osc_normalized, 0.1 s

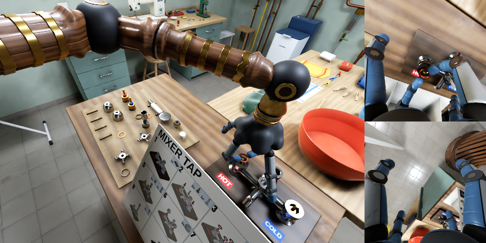R 558 -416 323, 0 0 -100, 0 100 0, 195, tips 0 -110 179, 109 0 179, 0 109 179, -109 0 179. L 757 225 105, 0 0 -100, 100 -9 0, 26, tips 0 22 162, 121 0 174, -1 -23 162, -132 0 169. Base. Camera 439 43 569, 32 62 -71, 91 -41 4

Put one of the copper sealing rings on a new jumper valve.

[-0.002, 0.002, 0.002, 0.000, 0.000, 0.000, -1.00, 0.000, 0.000, 0.000, 0.000, 0.000, 0.000, 0.000, 0.000, 0.000, 0.000, 0.000, 0.000, 0.000, 0.002, -0.012, 0.000, 0.000, 0.000, 0.89, 0.000, 0.000, 0.000, 0.000, 0.000, 0.000, 0.000, 0.000, 0.000, 0.000, 0.000, 0.000, 0.000, 0.000, 0.000]
